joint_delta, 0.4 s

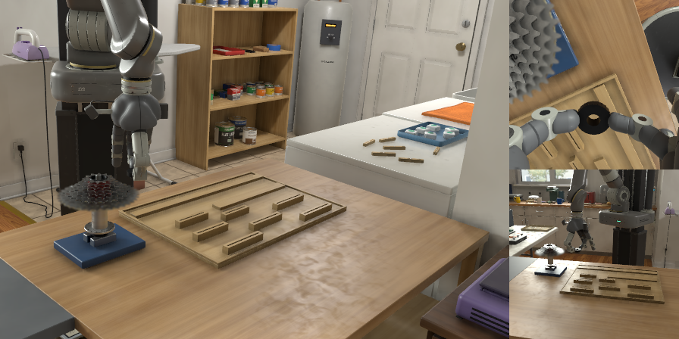R joints 16 29 30 122 -37 41 -162, 504 80 115, 1 0 -100, -100 -7 -1, 32, tips 0 -29 158, 30 99 174, 0 26 160, -30 99 175. Torso joints 786. Base. Camera 1655 -3 529, -91 27 -32, 26 96 7

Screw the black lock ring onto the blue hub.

R543490489354532668443485t500505498i500495502m500492497r500496501 B500500500
